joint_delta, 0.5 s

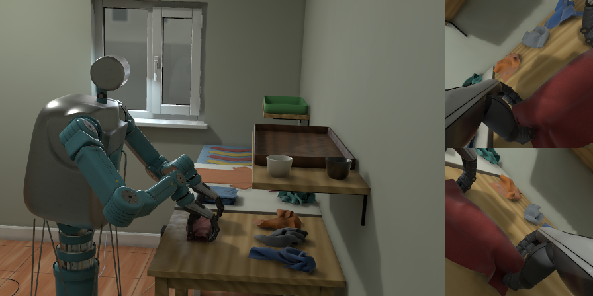R joints 56 40 -71 119 21 -82 69, 488 -137 15, 0 0 -100, 100 6 0, 50, tips 15 13 125, 21 80 126, 4 77 125. L joints 44 20 -57 112 6 -95 63, 495 78 16, 0 0 -100, -100 -9 0, 53, tips 15 -11 125, 21 -79 126, 4 -79 125. Torso joints 224. Base. Camera 613 -1930 710, -4 98 -21, 100 4 4

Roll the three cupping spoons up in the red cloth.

R500500500500500500500482t500508500i500488500m500490500 L500500500500500500500484t500493500i500511500m500510500
